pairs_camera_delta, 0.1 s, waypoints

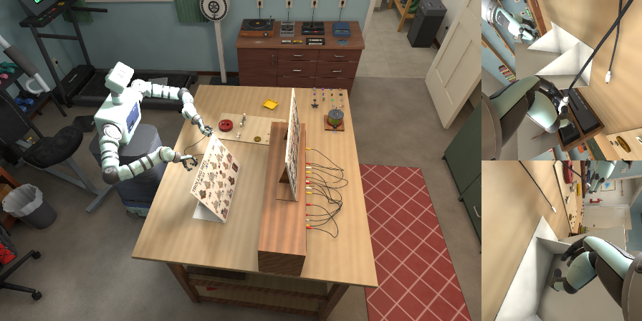R -272 46 1679, 52 80 29, 66 -60 45, 10, tips 14 23 91, 15 56 92, 5 37 62. L -176 -178 1833, 90 28 32, 0 -76 65, 2, tips 15 -29 90, 17 -48 92, 6 -38 53. Base. Camera 1413, -6 -65 -76

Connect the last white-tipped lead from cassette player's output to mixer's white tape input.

R: position x=+0 y=+0 z=+0 rotation rx=-0.1 ry=-0.3 rz=-0.4 grip=-1 thumb thumb_x=+0 thumb_y=+0 thumb_z=+0 index index_x=-1 index_y=+1 index_z=+0 middle middle_x=+0 middle_y=+0 middle_z=-1 | L: position x=-44 y=-44 z=-51 rotation rx=+0.4 ry=+11.4 rz=-11.5 grip=-2 thumb thumb_x=+1 thumb_y=-10 thumb_z=-5 index index_x=+1 index_y=+10 index_z=-6 middle middle_x=+0 middle_y=+0 middle_z=+0 | base forward=+0 left=+0 turn_left=-0.1
